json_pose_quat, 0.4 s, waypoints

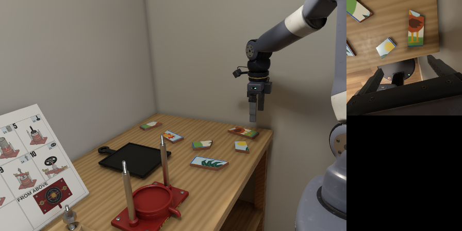R 375 -206 121, 0 0 -100, 8 -100 0, 110. Base. Camera 101 700 476, 54 -76 -35, -83 -55 -8
{"arm": {"position": [0.375, -0.206, 0.121], "rotation": [0.000, -0.999, -0.040, 0.001], "gripper": 0.110}, "base": [0.000, 0.000, 0.000]}

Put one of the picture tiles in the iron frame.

{"arm": {"rotation": [0.001, -0.999, -0.037, 0.001]}, "base": [0.030, -0.016, -0.023]}
